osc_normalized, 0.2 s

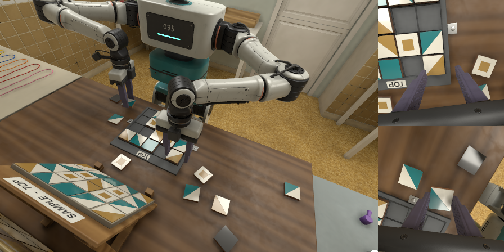R 320 -106 55, 0 0 -100, -96 -27 0, 47. L 469 215 51, 0 0 -100, -6 100 0, 62. Base. Camera 792 361 555, -66 -24 -71, -42 90 9

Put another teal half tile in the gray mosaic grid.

[0.062, 0.183, 0.038, -0.001, 0.003, -0.159, 0.42, 0.151, 0.181, 0.025, 0.000, -0.001, 0.105, 0.03, 0.000, 0.000, 0.000]
